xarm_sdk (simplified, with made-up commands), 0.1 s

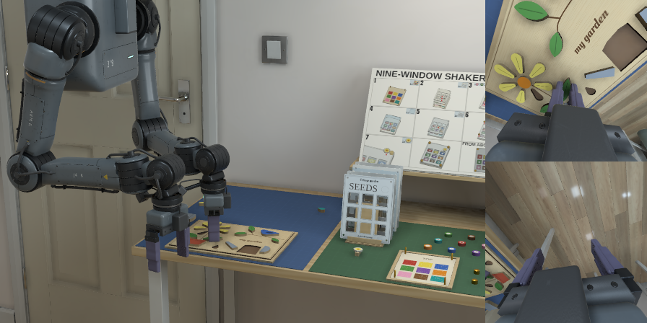R 300 -280 64, 0 0 -100, -34 -94 0, 94. L 330 -9 22, 0 0 -100, 32 -95 0, 15. Base. Camera 835 -1777 720, -23 94 -26, 97 23 0
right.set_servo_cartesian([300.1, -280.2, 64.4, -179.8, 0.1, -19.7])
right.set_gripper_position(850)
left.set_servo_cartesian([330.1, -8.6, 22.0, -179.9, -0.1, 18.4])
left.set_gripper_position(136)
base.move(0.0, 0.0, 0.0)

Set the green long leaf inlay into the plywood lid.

right.set_servo_cartesian([300.1, -280.3, 64.7, -179.8, 0.1, -19.7])
left.set_servo_cartesian([330.1, -8.6, 21.0, -179.9, -0.1, 18.4])
left.set_gripper_position(271)
